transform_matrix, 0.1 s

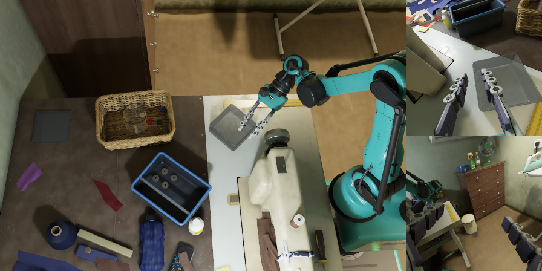R 446 -81 250, 43 88 -20, 77 -48 -42, 116. L 264 511 77, -53 55 -64, 72 69 0, 30. Camera -305 751 1227, 43 -7 -90, -5 -100 5
right matrix: 0.462 0.773 0.434 0.446 -0.028 -0.477 0.879 -0.081 0.886 -0.419 -0.198 0.250; gripper: 0.116
left matrix: -0.444 0.720 -0.533 0.264 0.463 0.694 0.552 0.511 0.767 -0.001 -0.641 0.077; gripper: 0.030

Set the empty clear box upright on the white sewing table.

right matrix: 0.462 0.773 0.435 0.446 -0.029 -0.477 0.879 -0.082 0.887 -0.418 -0.198 0.250
left matrix: -0.438 0.739 -0.513 0.272 0.476 0.674 0.565 0.513 0.763 0.004 -0.647 0.134; gripper: 0.059
